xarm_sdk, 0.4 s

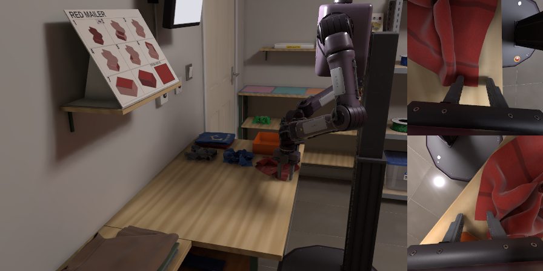R 228 -172 798, 1 2 -100, 70 71 2, 42. L 232 71 799, 2 0 -100, -98 20 -2, 42. Base. Camera 82 1639 1512, 31 -90 -32, -95 -31 -2
right.set_servo_cartesian([227.8, -172.4, 798.3, 178.9, -0.2, 135.5])
right.set_gripper_position(326)
left.set_servo_cartesian([232.2, 71.3, 799.3, -178.8, 0.3, -101.5])
left.set_gripper_position(326)
base.move(0.0, 0.0, 0.0)

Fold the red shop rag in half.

right.set_servo_cartesian([227.6, -172.0, 790.8, 178.8, -0.1, 135.5])
left.set_servo_cartesian([232.6, 71.3, 791.9, -178.7, 0.3, -101.5])
base.move(0.0, 0.2, 0.0)
